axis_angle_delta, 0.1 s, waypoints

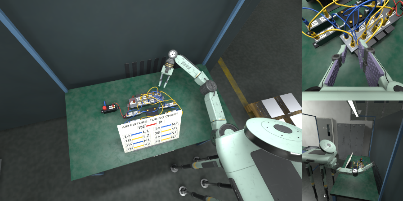R 747 231 125, -55 41 -72, 60 80 0, 27. Base. Camera 172 583 1189, 39 -19 -90, -28 -96 8

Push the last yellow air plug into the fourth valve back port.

position: -0.2 0.1 7.6; rotation: -0.60 -0.80 0.03 13.3
base: 0.1 -0.1 0.0
